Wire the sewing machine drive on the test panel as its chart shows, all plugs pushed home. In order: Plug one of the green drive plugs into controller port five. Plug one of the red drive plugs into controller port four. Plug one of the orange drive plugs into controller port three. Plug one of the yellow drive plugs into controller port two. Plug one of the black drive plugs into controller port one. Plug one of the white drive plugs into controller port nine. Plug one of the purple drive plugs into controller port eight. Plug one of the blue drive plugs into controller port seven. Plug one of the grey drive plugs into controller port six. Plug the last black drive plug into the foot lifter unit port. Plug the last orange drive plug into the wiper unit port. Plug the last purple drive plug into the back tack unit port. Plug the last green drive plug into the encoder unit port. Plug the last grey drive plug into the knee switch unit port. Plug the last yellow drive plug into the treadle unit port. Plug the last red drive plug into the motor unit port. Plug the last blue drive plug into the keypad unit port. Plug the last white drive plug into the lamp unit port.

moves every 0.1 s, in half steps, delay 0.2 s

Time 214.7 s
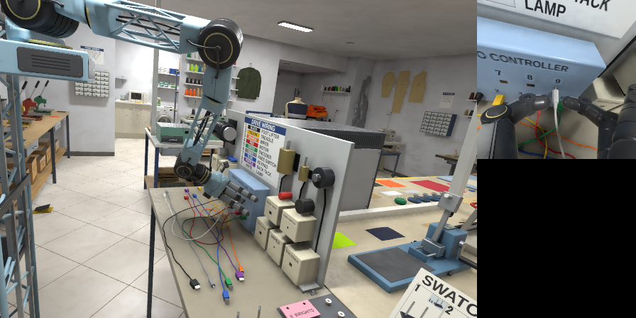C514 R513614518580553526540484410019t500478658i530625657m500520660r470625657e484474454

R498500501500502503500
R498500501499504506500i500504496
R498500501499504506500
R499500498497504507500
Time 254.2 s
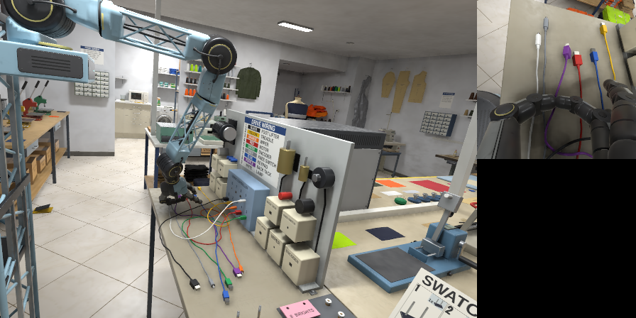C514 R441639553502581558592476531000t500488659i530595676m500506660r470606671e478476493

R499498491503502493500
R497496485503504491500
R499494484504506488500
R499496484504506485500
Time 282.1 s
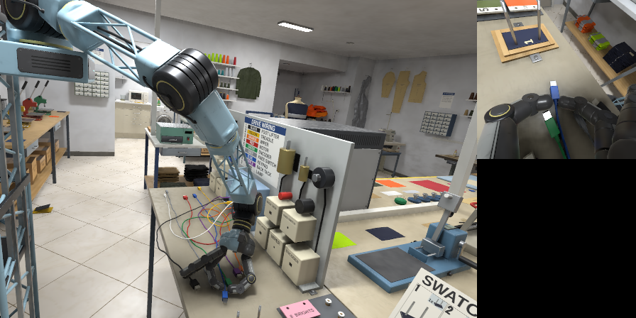C514 R506643418483571432402487511008t500482658i530624657m500513660r470624657e469503412

R500466500i500492506r500492506
R502462499i500492506r500492506
R500464500t500520486i500492505r500492505
R500470500i500492505m500475484r500492505
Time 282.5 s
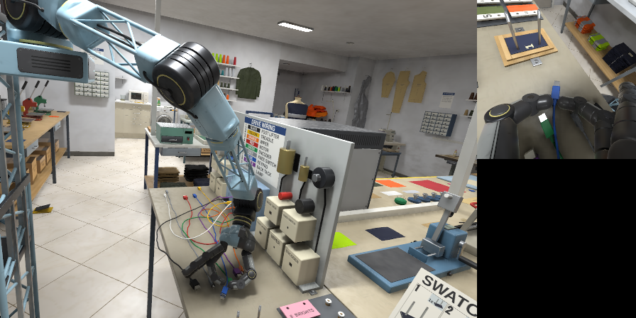C514 R506639418483572432401487511007t500482659i530614665m500512659r470615665e469499410

R500478500t500521486i500495503m500483492r500492505
Rt500520487i500494503m500482491r500492505
R498498501i500494503r500493504
Rt500520486m500480489r500496502
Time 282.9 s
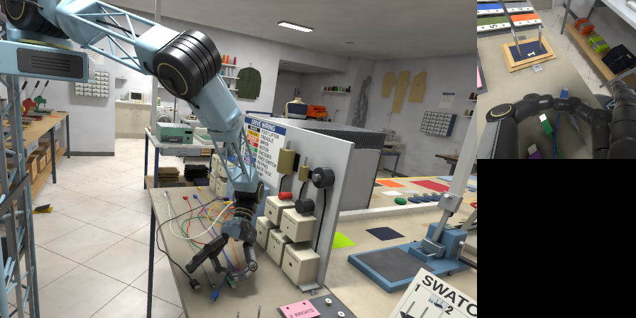C514 R506632417483572432401487511000t500484659i530606671m500502653r470605671e470494408

R500498500i500495502m500479488r500498501
Rt500520486i500495502r500498501
Ri500494503m500480488r500497501
Rt500516489i500491504m500485492r500493503
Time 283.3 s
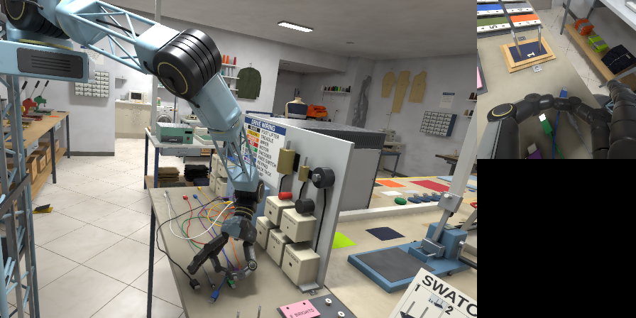C514 R506632418483571432402487511000t500485660i530599674m500503655r470599675e470494408

Rt500514490i500494503m500487494r500495502
Rt500506494i500509496m500499499r500508496
Rt500494497i500522488m500514504r500520489
Rt500488499i500522487m500522505r500527483
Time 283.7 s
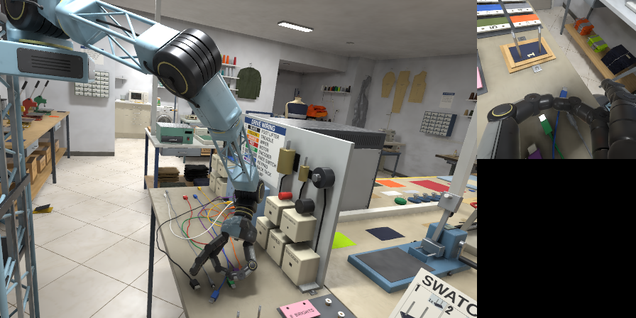C514 R506632417483571432402487512000t500485660i530591678m500503655r470594677e470494408

Ri500516490r500520486
Rt500492500i500515488r500512490
Ri500512491m500504501r500507494
hold
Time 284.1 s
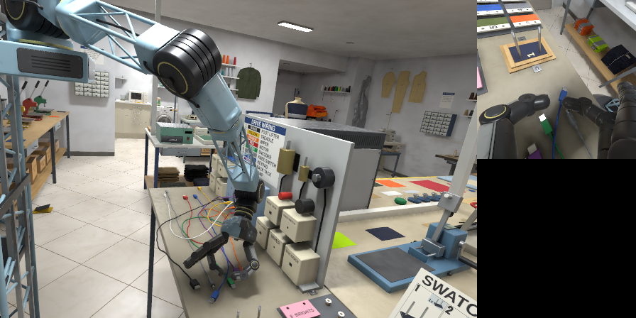C514 R506632417483571432402487512023t500475659i530615665m500522659r470619661e470494408

hold
hold
R497498500t500501500
R491492497m500499500
R487488495
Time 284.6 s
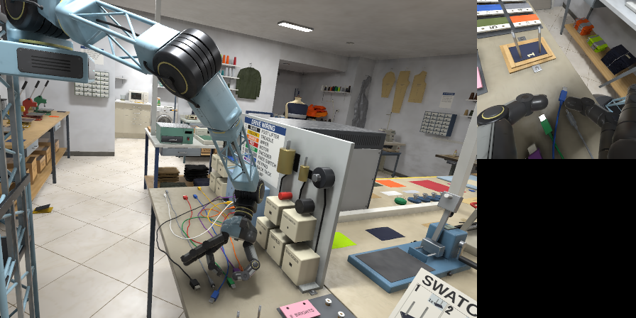C514 R506632417483571432402487512027t500474657i530625657m500524660r470625657e470494408

hold
hold
R500500500
hold
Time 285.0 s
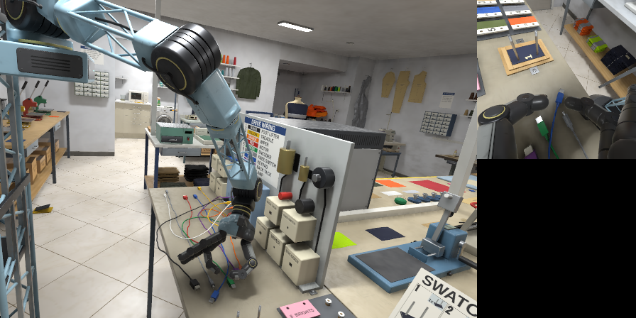C514 R504630417483572432401487511026t500475657i530625657m500523660r470625657e470492406

hold
R497494500500504500500
R492488499500512500500
R488478496500522503500
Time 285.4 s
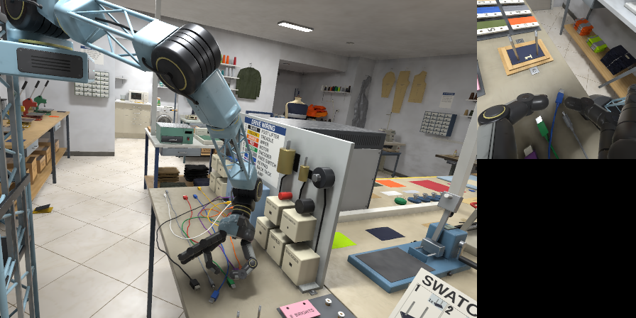C514 R504630417483571432402487512026t500475657i530625657m500523660r470625657e470492406

R484474494501528504500
R485484496501534504500
R490502500501538504500
R498522504501538504500
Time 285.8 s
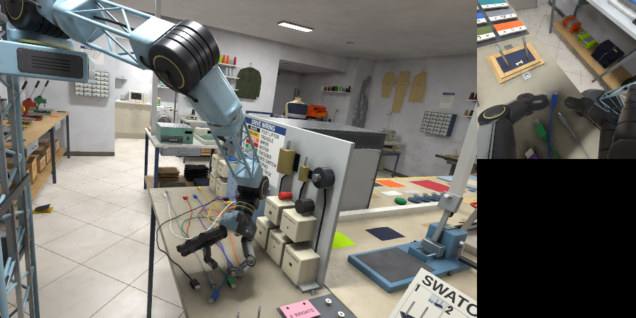C514 R502626416471571436405485527026t500475657i530625657m500523660r470625657e469491404

R506534505501534502500
R506534505501526502500
R505526504501516502500
R503514500500508500500
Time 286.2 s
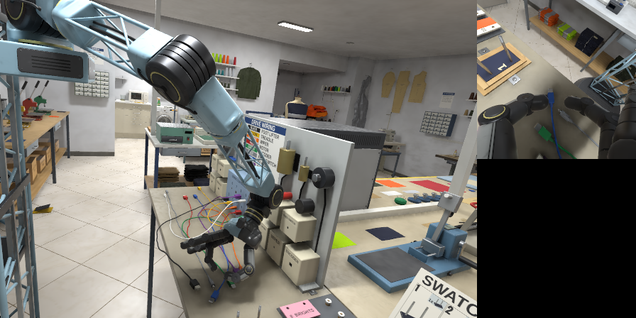C514 R501631417455571446415483550026t500475657i530625657m500523660r470625657e467498405

hold
R500500500
hold
hold
hold
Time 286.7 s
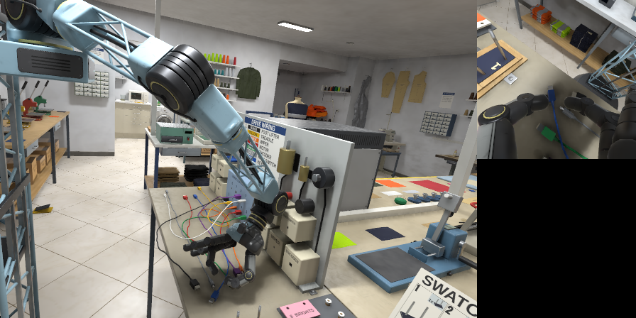C514 R501633417451571449418483554026t500475657i530625657m500523660r470625657e467502407

Re507492507
Re513482515
Re518476522
R500500500500498500500e516478520
R499506498500494500500
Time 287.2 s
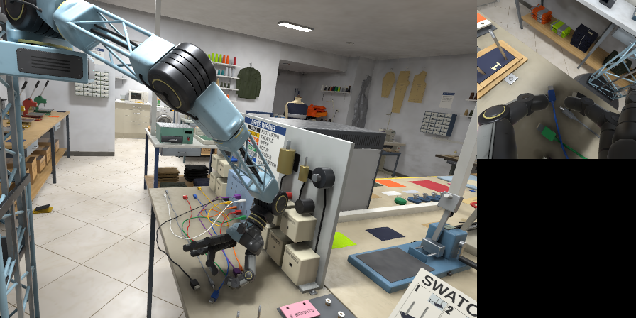C514 R501633417452571449418483554026t500475657i530625657m500523660r470625657e468501408

R497512500499488498500
R497516500499484498500
R497516500499482496500
R497518495499482496500
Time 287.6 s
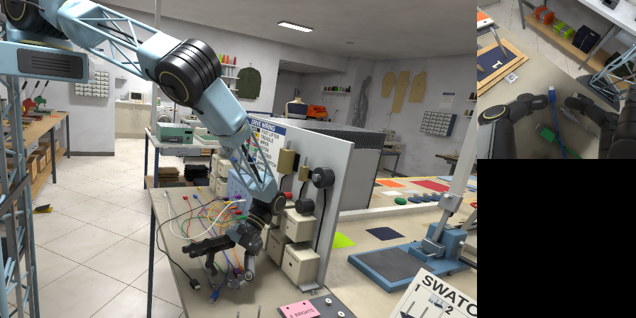C514 R501634417454571446415483551026t500475657i530625657m500523660r470625657e470498411

R498520497499484496500
R498524497499484498500
R497526500499488498500
R497526500
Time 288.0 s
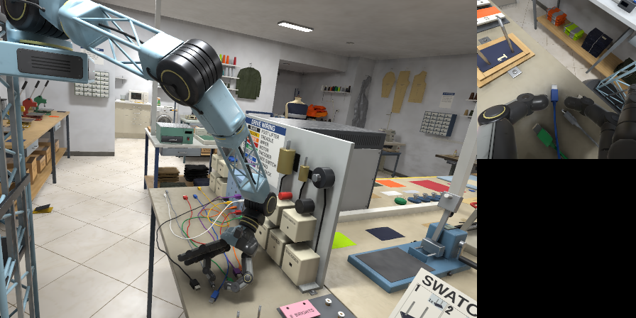C514 R501638416463571441410486540026t500475657i530625657m500523660r470625657e471498413

R498520501499498498500
R500512500
hold
hold
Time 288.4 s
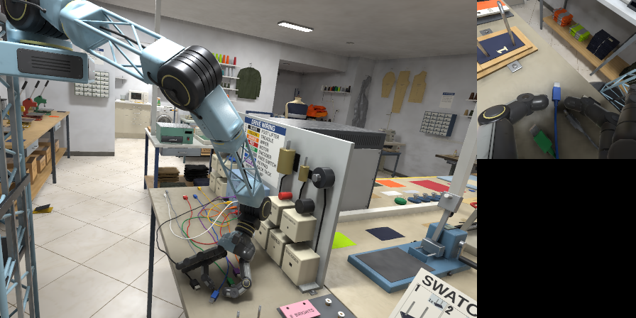C514 R501643416466571438407487535026t500475657i530625657m500523660r470625657e471501415

hold
R500498500t500502500m500497500
R498496501t500504500m500495500
hold
Rt500504500m500495500
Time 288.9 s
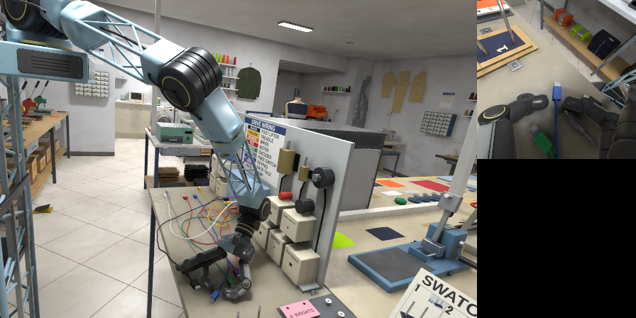C514 R501644416467571438407487535025t500475657i530625657m500523660r470625657e471501415

Rt500503500m500495500
R500498500t500503500m500495500
Rt500503500m500495500
Rt500504500m500495500
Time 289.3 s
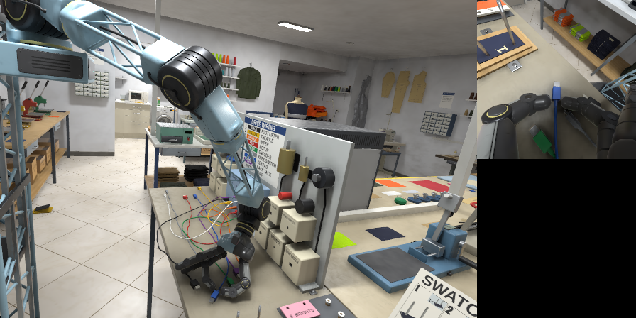C514 R501643416467571438407487535015t500479658i530625657m500517660r470625657e471501415

Rt500504500m500495500
Rt500499500m500499500
R500492500t500505496i500497502m500489493r500497503
R500484500t500512492i500494505m500479486r500493506
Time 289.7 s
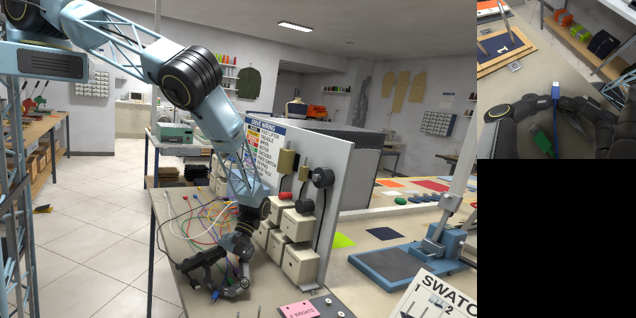C514 R501643416467571438407487535008t500482658i530625657m500513661r470625657e471501415

R500474500t500518489i500493506m500473480r500493506
R498468501i500492506r500492506
R500462500t500520487i500492506m500472480r500492506
R500462500i500492506r500492506
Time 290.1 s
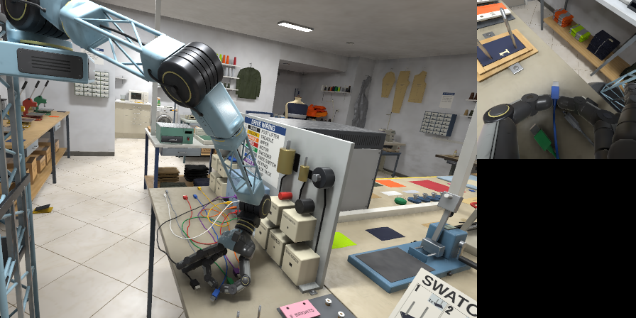C514 R501640416467571438407487535007t500481658i530620661m500512660r470620662e471498414

R500470500i500492505r500492505
R500478500i500492505r500492505
Ri500492505m500472481r500492505
R500496500i500492505r500492505
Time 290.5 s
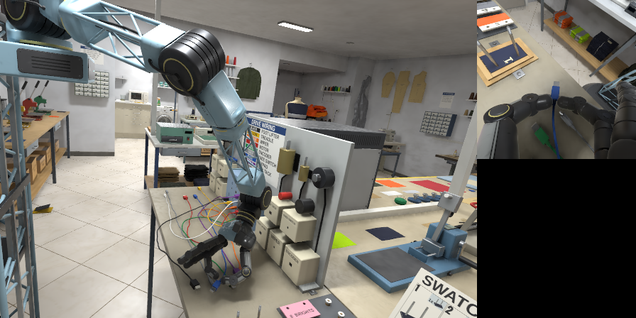C514 R501633416467571438407487535007t500481659i530611668m500511660r470611668e472492411

Ri500492505r500493504
hold
hold
R500496503500494500500
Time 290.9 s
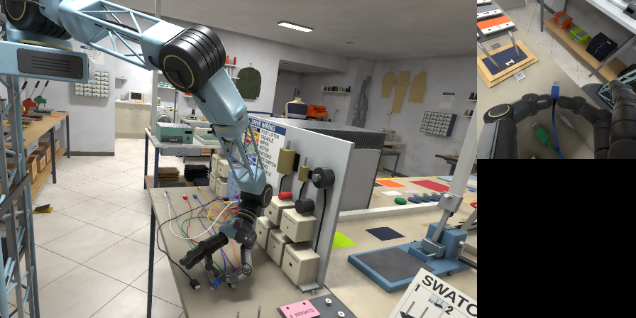C514 R501632416467571438407487535007t500481659i530601674m500511660r470601674e472491411

R500488507500486500500r500498501
R500480514499478498500
R501474519499472498500
R502470523499466498500e512458514
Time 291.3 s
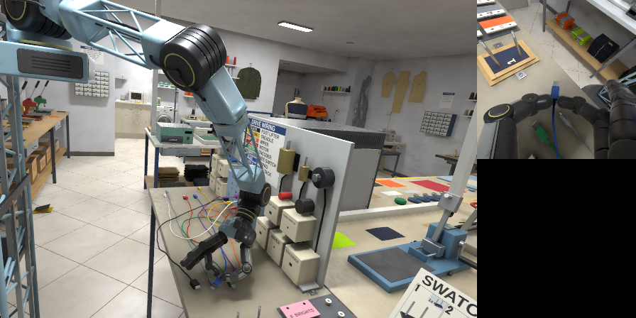C514 R501631417469571437406487531007t500481659i530598675m500511660r470599675e472489411

R503466525498462497500e511454512
R500464524498460497500
R500464524498460497500
R502464523499460498500
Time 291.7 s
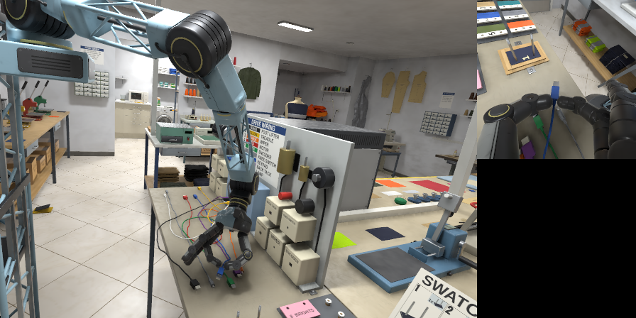C514 R502625421486571431401489509007t500481659i530598675m500511660r470598675e475481414

R503466525499460498500
R500466522498460497500
R499466523499462496500
R502464523500462497500
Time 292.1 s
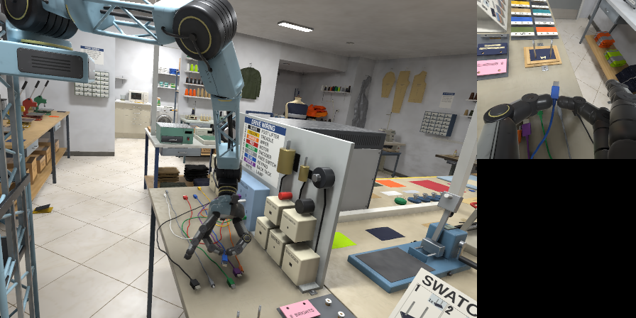C514 R502618426507570429402491481007t500481659i530598675m500511660r470598675e477471417

R503464522500460497500e501460504
R502466523500460497500e500462503
R500466522500460497500
R500468524500460497500
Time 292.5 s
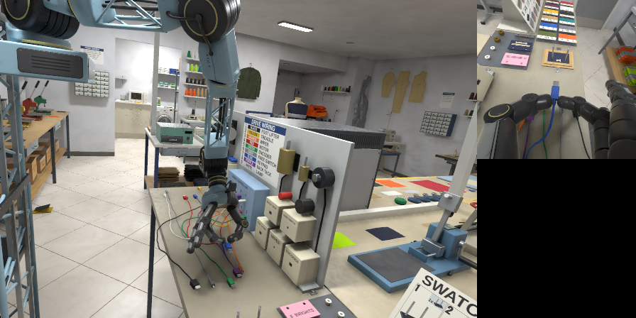C514 R503611431528570434411493455007t500481659i530598675m500511660r470598675e478462420

R500472532500460497500
R496478539502460496500t500521485m500473481r500499500
R495482549502460496500
R490490558502460496500
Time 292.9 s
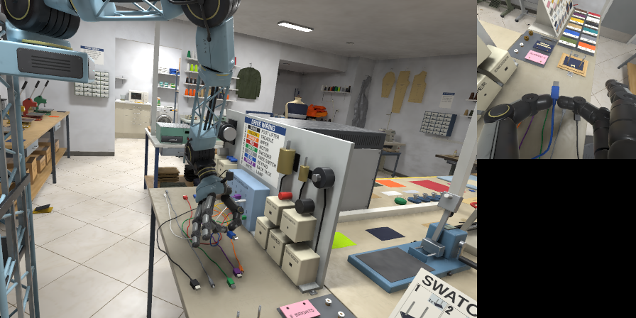C514 R504605436546569445427494432007t500481659i530598675m500511660r470598675e478454422

R489494568502460496500r500498501
R488500574502460496500
R487502575500460497500
R486502578503460498500
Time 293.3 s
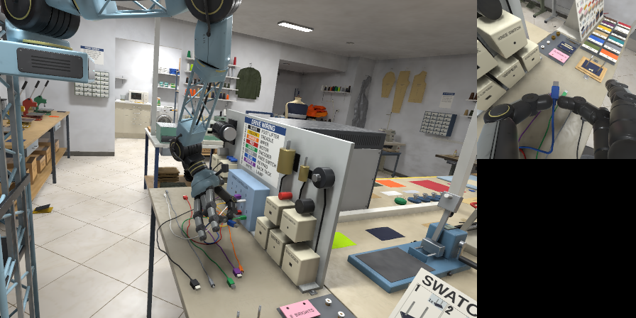C514 R502602448562569461449497414007t500481659i530598675m500511660r470596676e479451427

R486502578503460498500
R486502578503460498500
R486502578503460498500
R489502578503460498500
